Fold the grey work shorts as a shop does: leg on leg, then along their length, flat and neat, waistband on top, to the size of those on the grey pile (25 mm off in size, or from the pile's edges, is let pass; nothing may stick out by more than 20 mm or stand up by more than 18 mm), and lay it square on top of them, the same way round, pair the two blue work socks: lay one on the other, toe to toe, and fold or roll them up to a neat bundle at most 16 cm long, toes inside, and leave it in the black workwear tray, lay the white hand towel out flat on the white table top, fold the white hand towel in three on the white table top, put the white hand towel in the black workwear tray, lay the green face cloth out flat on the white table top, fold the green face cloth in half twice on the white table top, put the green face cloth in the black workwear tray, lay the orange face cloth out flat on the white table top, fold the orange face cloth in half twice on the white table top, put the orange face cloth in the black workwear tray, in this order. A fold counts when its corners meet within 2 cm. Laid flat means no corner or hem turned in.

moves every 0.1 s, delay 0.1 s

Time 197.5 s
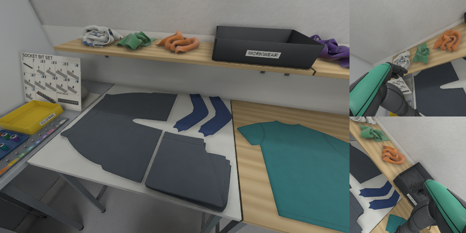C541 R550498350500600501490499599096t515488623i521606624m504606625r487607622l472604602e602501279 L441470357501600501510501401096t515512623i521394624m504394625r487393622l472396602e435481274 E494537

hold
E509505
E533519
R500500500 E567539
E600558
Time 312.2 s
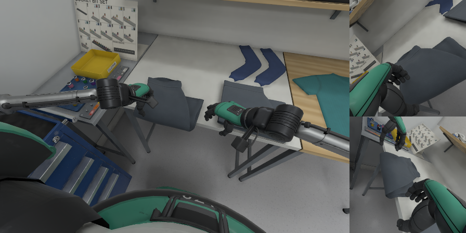C555 R532611319490599513443484581055t515512624i521582625m504582625r488583622l473585609e617557241 L468611342502600508474508404060t515491624i521416625m504415626r488415622l472413609e381548285 E515552

R500501500e495487498 Le503489499
Re495487498 Le504489499
Re495487498 Le504489498
Re495487498 Le504489498
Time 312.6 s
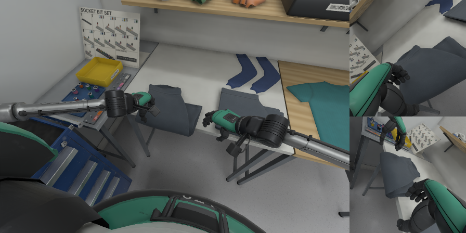C554 R533620322490599513443484581055t515512624i521582625m504582625r488583622l473585609e616561242 L468620345502600508474508404060t515491624i521416625m504415626r488415622l472413609e383552287 E515552

R500500500e495486498 Le504488499
Re494487499 L500500499e504488499
Re494487499 Le504489499
R500500499e495487499 Le505489499
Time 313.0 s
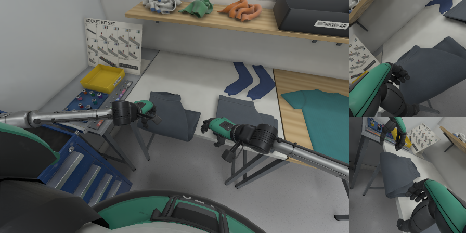C553 R533630324490599513443484581055t515512624i521582625m504582625r488583622l473585609e614565244 L469629346502600508474508404060t515491624i521416625m504415626r488415622l472413609e386557288 E515552

R500499499e495489499 L500499500e504490499
Re496491499 Le504492499
Re496493500 Le503494499
R500499500e497495500 Le502495500
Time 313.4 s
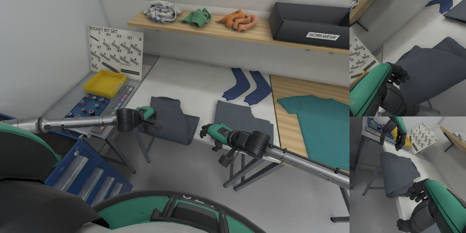C552 R534638325490599513443484581055t515512624i521582625m504582625r488583622l473585609e612568245 L469637348502600508474508404060t515491624i521416625m504415626r488415622l472413609e388561289 E515552

Re498496500
hold
hold
hold
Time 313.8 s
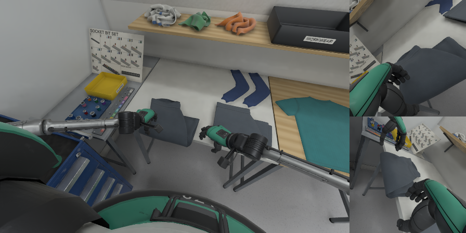C552 R534640325490599513443484581055t515512624i521582625m504582625r488583622l473585609e611568245 L470640348502600508474508404060t515491624i521416625m504415626r488415622l472413609e389562289 E515552

hold
hold
R492502502504503502500t500497500i500502500m500502500r500502500l500502500 L496501499505499499500t500502500i500498500m500499500r500498500l501501501
R484505504508507504500i500503500m500503500 L493503498511498498500t500503500i500497500m500498500r500497500l500498500
R480507504510509504500t500496500i500504500m500504500r500503500l500502500 L491505496513497497500m500497500l501500501
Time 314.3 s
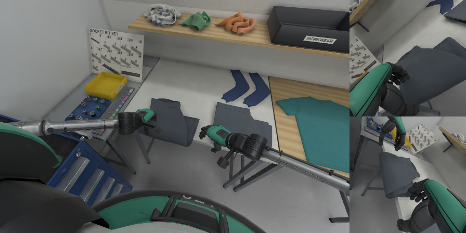C552 R532640326489598515445481581056t515512624i521582625m504582625r488583622l473585609e610570244 L469640348502599511475511404060t515491624i521416626m504415626r488415622l472413609e388562288 E515552

R481506504510509504500i500502500m500502500l500502500 L492505496512497497500t500502500i500498500r500498500l500497500
R481506504510508504500t500496500i500503500m500503500r500504500l500503499 L492506497512497497500t500502500i500498500m500497500r500498500l500497499
R481507504510508505500t501498500r500503500 L492506498512497497500t500503500i500497500r500497500l500497499
R481507504510509505500t501496500i500504500m500504500r500504500l500504499 L492506497512497497500t500503500i500497500m500497500l500497499
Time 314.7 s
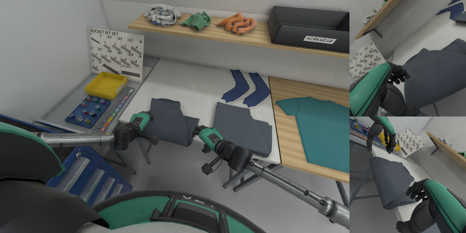C552 R524643328486594530457466584063t514508624i521586625m504586625r487586622l472589609e602584237 L465642348505595529480530407066t515494624i521413626m504412626r488412622l473411609e387564284 E515552

R481507504510509504500t500498500i500502500r500502500l500502500 L491506497513497497500t500503500i500497500r500497500l500496499
R481507505510509504500t500496500i500504500m500504500r500504500l500503499 L491506497513498497500t500503500m500497500l500497499
R481507505511508504500t500498500i500502500m500502500r500502500 L492507498512498497500t500503500i500497500m501497500r500497500l500497499
R485509506513507504500t500496500i500504500m500504500r500504500l500504499 L494510500512497498500
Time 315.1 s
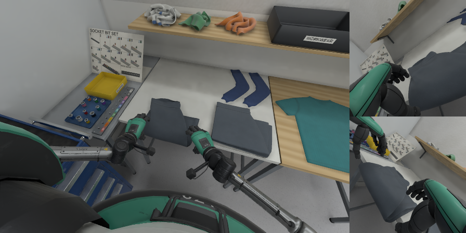C552 R516646331484588545470452583071t515504624i521589625m504590625r487590622l472592608e586597226 L462645347508588547485548413073t515497625i521409626m503409626r488409622l473408608e386567280 E515552

R490513506513505504500 L496513502513497499500m500499500
R495514500507503502500e446509474 L498510502509498499500
Re482502491
R500502500t500497500i500502500m500502500r500502500l500502499e506499504 L501501501t500502500i500499500m500499500r500498500l500499499
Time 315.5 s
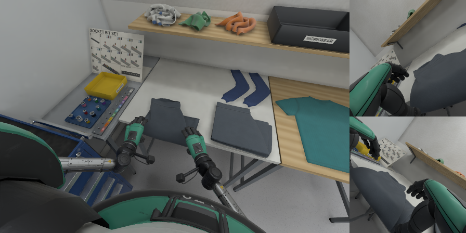C552 R512651333484579559479439576078t515501624i521593625m504594625r487594622l472595607e562604214 L460649348508579561489562422077t515499625i521407626m504407626r488407622l472406607e390574278 E515552

R498506502502502500500e523498519 L500504502503499500500
R497510503506503501500t500498500i500502500e526497527 L499508503507498500500t500501500r500499500
R497510503509502502500m500501500r500501500 L498511502508498499500t500501500i500498500m500498500r500499500l499496498
R494512504511502503500t500498500i500502500m500502500r500502500l500501500 L497513502510497499500r500499500
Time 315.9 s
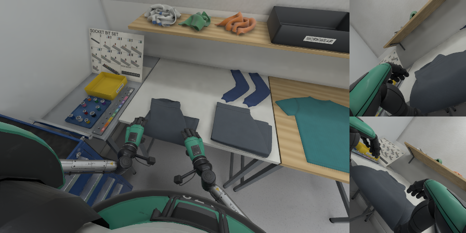C552 R510654334485576563481435574082t515498624i521595625m504595625r487596622l472597606e568604220 L459651349507575565491566425080t515501624i521406626m504406626r488405622l473408608e392576277 E515552

R491516504512504503500t500499500i500501500m500501500r500501500l500500501 L496516503512496499500t500501500m500498500r500498500
R490518505513504504500t500497500i500503500m500503500r500503500l500502499 L497518504513497499500t500502500i500499500m500498500r500498500l499495498
R491519506513504504500l500502499 L497518505514497498500
R494519508512502503500i500502500 L499515507511497499500
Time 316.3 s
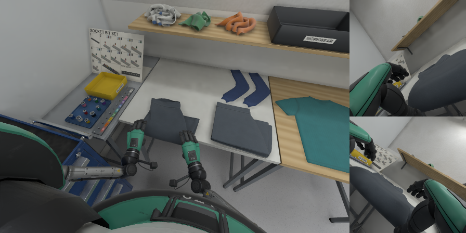C552 R507660336485563576487422561086t515496624i521597625m504597625r487597622l472597606e566604231 L458657351506563578495578437083t515502624i521404626m504404626r488403622l473406607e400585276 E515552

R497519510510501502500 L501512510507499500500
R499513508506500501500 L501508509
L501504504501500500500
hold
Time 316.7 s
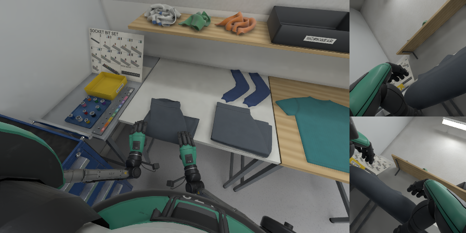C552 R505666340484549586491413549090t515494624i521599625m504599625r487599622l472599605e553603244 L458663354505553585497585447085t515503624i521404626m504403626r488403622l472402606e409592276 E515552

L500499499
hold
hold
hold
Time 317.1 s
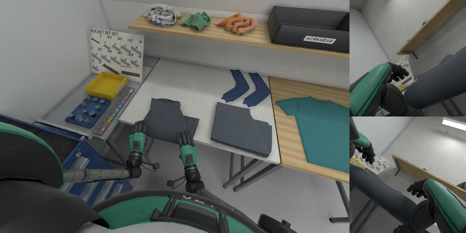C552 R505666340485550585491413549090t515494624i521599625m504599625r487599622l472599605e552603244 L458663355505553585497585448085t515503624i521404626m504403626r488403622l472402606e409592276 E515552

L499500501
hold
hold
R500500505 L501500505t500499500r500501500l500501500
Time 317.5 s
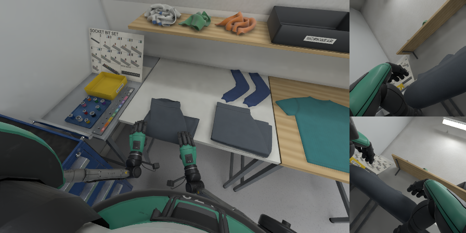C552 R505667340485550585491413549090t515494624i521599625m504599625r487599622l472599605e553603244 L458663355505553585497585447085t515503624i521404626m504403626r488403622l472402606e410592276 E515552

R500501511t500501500i500499500m500499500r500499500 L501502510t500497501i500501500
R499501513l500499500 L502502513t500491501i500504501m500502500
R499501513l500501500 L502502513t500499500i499500500m500500499r500502500l500499500
R499501513500501500500t500505501i500497500m500498500l500499501 L502502512499499500500t500495500i500502500m500501499r500505500l500501500
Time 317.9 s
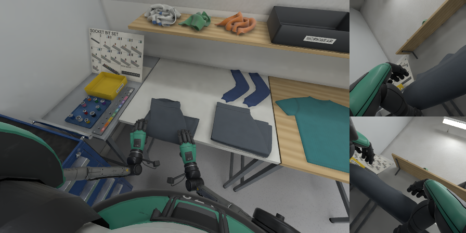C552 R505667344484550585491413549088t515495624i521598625m504598625r487599622l472599605e549601248 L458663358505553585497585447081t515500625i521405626m504404626r488404622l473406608e412593277 E515552

R499500512t500503500m500497500r500498500l500497502 L501502511t500503499i500499499m500502500r500502500
R500498507t500504500m500499500r500496500 Lt500499499i500503499m500505500r500503500l500501500
R500497501t500512501i500494501m500496500r500493500l500495502 L500499500t500498500i500501500m500502500r500503500l500501501
R501496498t500502500i500495500m500495500r500497500e515503497 L500497498t501482500i500509501m500506500r500505500l500502501
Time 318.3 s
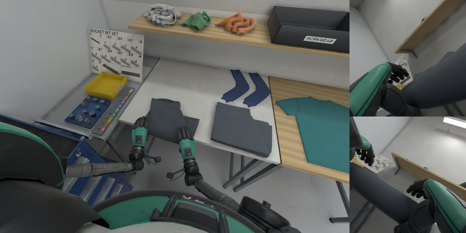C552 R505667348485550585492413549082t515499625i521595625m504596625r487597622l472596606e544599253 L459664363504553585498585447078t515499625i521406625m504406625r488407622l473407608e414593279 E515552

R501495497t500503499m500495500r500496500e516502498 L500497498t500496500i500505500l500505502
R501495497t500499499i500498499m500495500r500496500l500495502 L500498498t500497500m500505501r500504500
R500495498t500504499i500496499m500495500l500493502 L500498499t499499499i500502499m500505500r500505500l500506501
R500495499t500505500i500495500m500495500r500496500l501493501 L500497499t500497500i500505500m500505500r500505500l500504500
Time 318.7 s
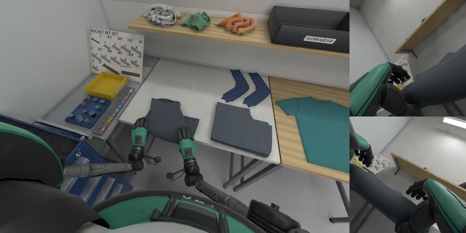C552 R505665347485550585492413549072t515504624i521590625m504590625r487591622l472593608e550600251 L458663362504553584498585447065t515492625i521413625m504412625r488412622l473411609e413593279 E515552

R500495499t500505500i500494500m500495500r500495500l501495500 L500497498t500496500i500506500m500505500r500505500l500503500
R500495498t500506500i500494500m500495500l500496500 L500498498t500495500i500506500m500505500r500505500l500503499
R501496497i500494500m500495500r500493500l500495500 L500498498i500505500m500505500r500505500l500504500
Rt499505500i500495500m500495500r500495500l500495500 Lt500496500i500505500m500505500r500505500l500504500
